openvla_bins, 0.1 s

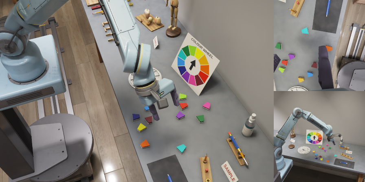R 61 73 838, 32 83 45, -78 50 -37, 72. Camera 1576, -7 -66 -75

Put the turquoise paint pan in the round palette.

137 124 130 123 133 127 255
